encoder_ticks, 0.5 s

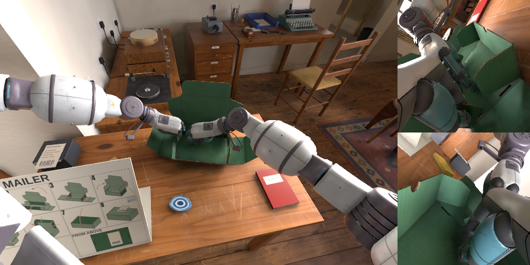R joints 81 11 -81 78 106 -45 -78, 617 295 807, 9 40 -91, -46 83 31, 0, tips 19 45 152, 24 72 155, 8 54 93. L joints 102 81 -113 112 -62 13 99, 603 372 832, 43 0 -90, -32 93 -16, 0, tips 19 -48 153, 26 -64 155, 9 -56 79. Torso joints 479. Base. Head 29 48. Camera 180 35 1439, 58 32 -75, 48 -88 0
2966,2170,1122,2931,3252,1533,1158,0,19,45,152,24,72,155,8,54,93,3213,2969,764,3319,1342,2193,3176,0,19,-48,153,26,-64,155,9,-56,79,479,0,0,2048,2373,2600

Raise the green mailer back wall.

2953,2159,1127,2904,3264,1526,1129,12,23,30,156,24,72,155,8,54,93,3186,2965,783,3311,1388,2191,3124,1,28,-75,142,31,-34,141,9,-55,80,477,0,0,2048,2371,2598
